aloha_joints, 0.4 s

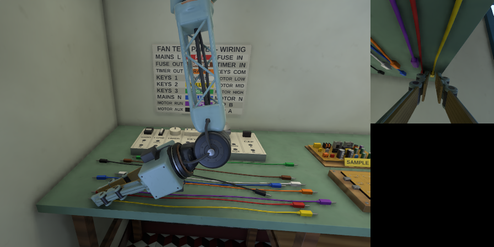R joints 55 70 129 132 72 -16, 622 -427 25, 87 -1 -49, 1 100 0, 20. Torso joints 241. Base. Camera 361 2 416, 8 -93 -36, -100 -8 1
[0.958, 1.216, 2.246, 2.302, 1.255, -0.274, 0.11, 0.241, 0.000, 0.000, 0.000]

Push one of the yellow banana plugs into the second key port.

[0.957, 1.215, 2.244, 2.303, 1.247, -0.269, 0.05, 0.241, 0.000, 0.000, 0.000]
